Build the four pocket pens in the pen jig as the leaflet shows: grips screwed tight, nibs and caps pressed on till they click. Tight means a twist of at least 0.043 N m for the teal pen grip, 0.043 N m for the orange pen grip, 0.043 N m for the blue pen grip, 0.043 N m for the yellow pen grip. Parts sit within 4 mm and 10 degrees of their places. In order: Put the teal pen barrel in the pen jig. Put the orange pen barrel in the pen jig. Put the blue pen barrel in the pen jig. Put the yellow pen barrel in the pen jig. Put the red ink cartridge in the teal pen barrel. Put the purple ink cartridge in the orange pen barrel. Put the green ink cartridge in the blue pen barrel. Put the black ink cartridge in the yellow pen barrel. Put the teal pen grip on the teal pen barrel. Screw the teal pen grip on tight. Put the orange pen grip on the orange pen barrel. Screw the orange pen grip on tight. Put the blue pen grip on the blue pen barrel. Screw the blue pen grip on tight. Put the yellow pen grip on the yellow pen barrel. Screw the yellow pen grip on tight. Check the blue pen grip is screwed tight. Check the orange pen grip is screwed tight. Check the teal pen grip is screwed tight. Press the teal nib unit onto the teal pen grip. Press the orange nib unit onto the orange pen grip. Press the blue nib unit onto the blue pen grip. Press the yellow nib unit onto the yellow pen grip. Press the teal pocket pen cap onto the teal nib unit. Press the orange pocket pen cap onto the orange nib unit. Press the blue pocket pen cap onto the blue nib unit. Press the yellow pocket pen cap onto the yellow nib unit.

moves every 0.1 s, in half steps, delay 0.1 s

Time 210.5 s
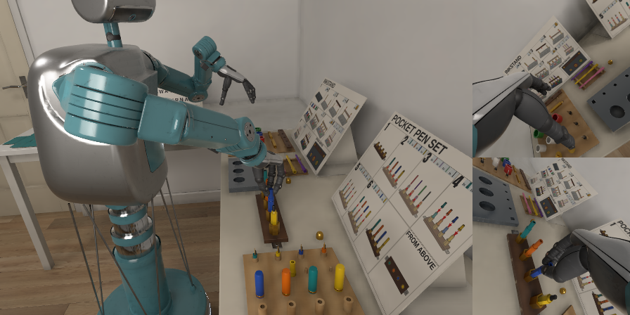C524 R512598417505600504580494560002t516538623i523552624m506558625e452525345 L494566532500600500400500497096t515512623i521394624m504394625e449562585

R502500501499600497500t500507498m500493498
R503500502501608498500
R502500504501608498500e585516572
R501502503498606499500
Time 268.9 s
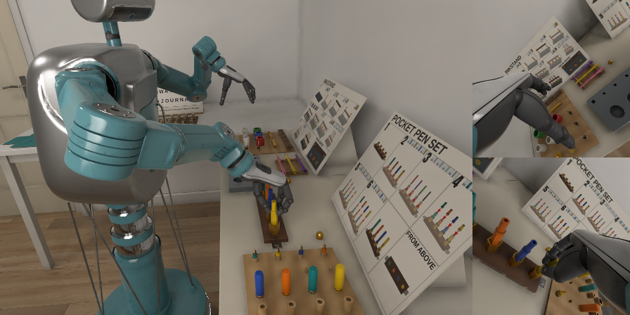C524 R514604403507600499597493475004t516537624i523553625m506561625e456534347 L494566532500600500400500497096t515512623i521394624m504394625e449562585

R503500499498610499500t501514495
R501500498497610501500
R500500500496610502500e575504587
R500502500498608503500e567476587
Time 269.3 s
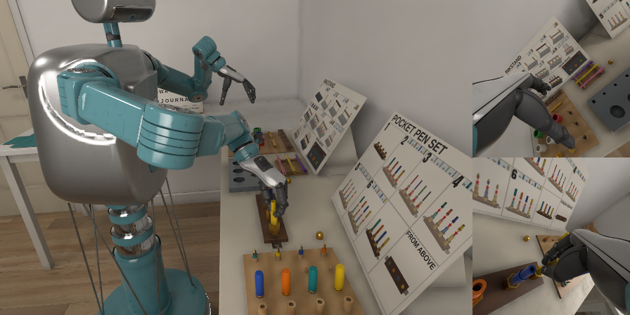C524 R514604403504600494548493413004t516538624i524552625m506561625e473537364 L494566532500600500400500497096t515512623i521394624m504394625e449562585

R500500500497608501500e556458583
R499500497497610501500e544454576
R499500497499610502500t499514495i498496498m500489495e533458567
R499498497499608502500e520482549
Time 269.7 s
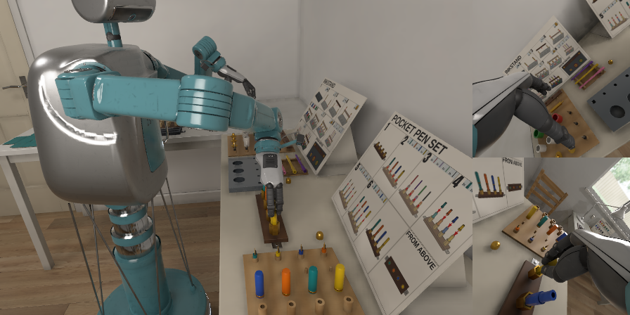C524 R514604403497600493469492405004t515537624i524551624m506561626e483528381 L494566532500600500400500497096t515512623i521394624m504394625e449562585

R499500497500608500500e514498536
R497500498500608500500t503514495i499499500
R496498500500608500500
R496500502502596501500i501502501m498486494
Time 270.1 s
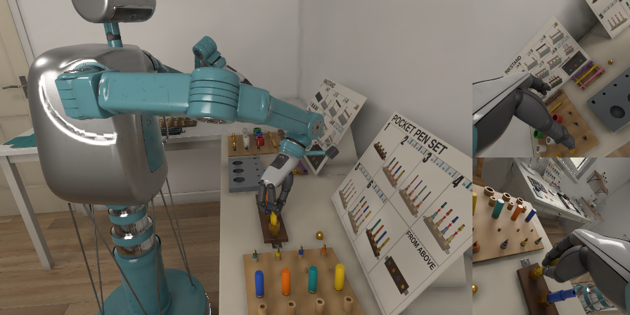C524 R515604402493600496410492457003t513537624i522548623m508562626e485531385 L494566532500600500400500497096t515512623i521394624m504394625e449562585

R496500502502578501500
R496500502502548501500t502515494m498485493
hold
R497502505501504498500
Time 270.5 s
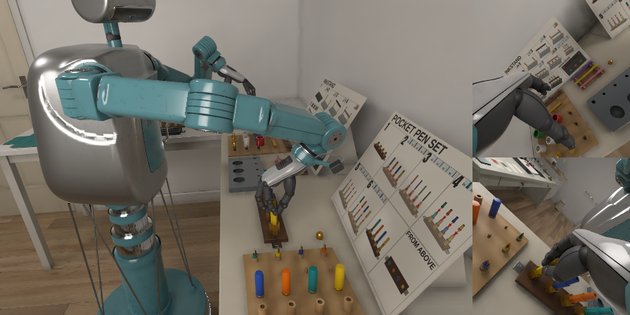C524 R515603402491600499401491494001t515538623i523548623m506562626e484533383 L494566532500600500400500497096t515512623i521394624m504394625e449562585

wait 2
R498500503t501513496i500503501m500487494
Rt501506498i500501500m500494497
R497498505t501500500i500499500m499500500
Rt500499500i500501500m499501500
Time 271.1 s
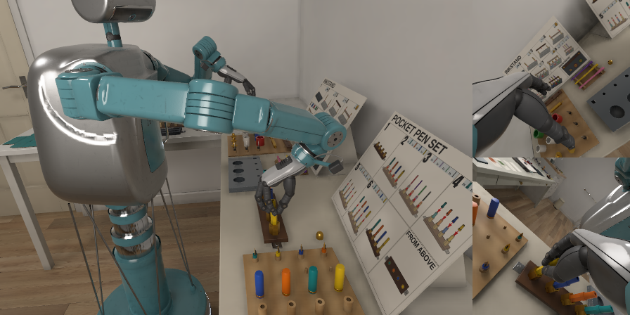C524 R515603402492600498400492495003t515537624i523549623m507562626e484533382 L494566532500600500400500497096t515512623i521394624m504394625e449562585

Rt500499500i500502500m500502500
Rt500499500i500503500m500502500
Rt500497500i501505501m500504500
Rt500493500i502514501m500504499
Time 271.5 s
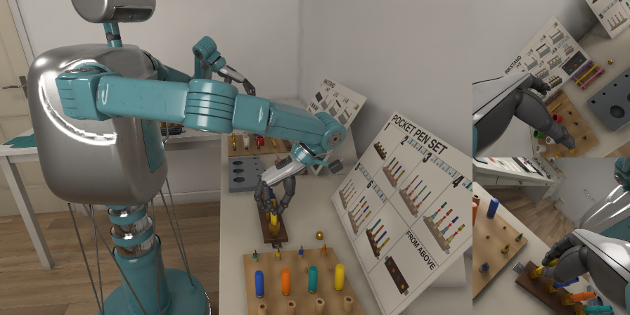C524 R514603402492600499400492495007t514535624i523550623m506565626e484533382 L494566532500600500400500497096t515512623i521394624m504394625e449562585

Ri502517501m500501499
Rt501496500i499517501
R501502498502492501500i499507501
R501502498502470501500i499499501
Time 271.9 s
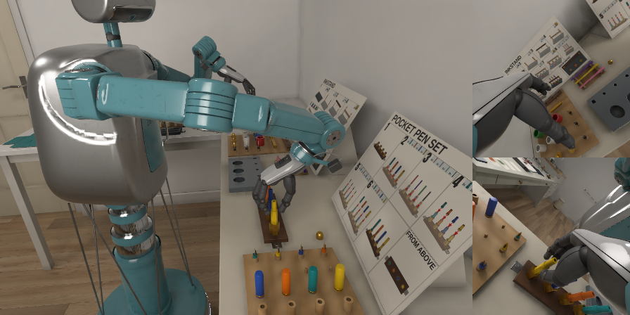C524 R514603403492600499401492494024t515529624i524569625m506567625e484533383 L494566532500600500400500497096t515512623i521394624m504394625e449562585

R500502500501442498500e507484516
R499500502501416498500i500497500
R498500503500400500500
R499500502500394500500t500499500
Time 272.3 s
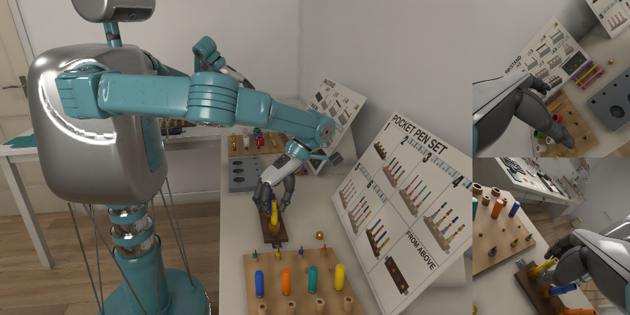C524 R514603403493600496415492448023t515528624i524566625m506566625e485529385 L494566532500600500400500497096t515512623i521394624m504394625e449562585

R499500502500392500500
R497500501500392500500e492462482
R497500501500392500500
R497500501500394500500
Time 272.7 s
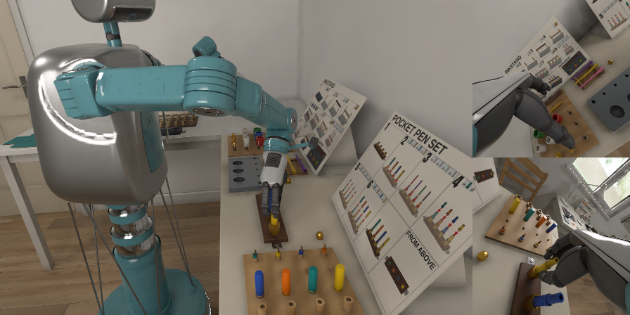C524 R514604403498600492481492402024t515528624i524566625m506566625e483521381 L494566532500600500400500497096t515512623i521394624m504394625e449562585

R496500500502394501500
R496500500502392501500e461500424
R496500500503392499500e443524403
R498502499503394499500e426534395
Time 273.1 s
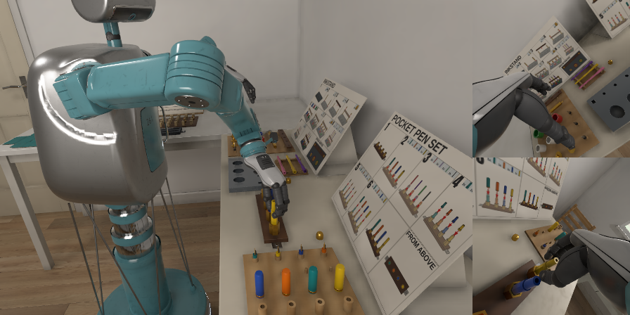C524 R514604403503600493558493419024t515527624i524566625m506566625e475520366 L494566532500600500400500497096t515512623i521394624m504394625e449562585

R498500499503394499500e407538393
R499500497501392498500e390542398
R500500496501394498500t500502500i500497500m501497500e389536416
R500500493503400499500t500504500i500496500m501495500
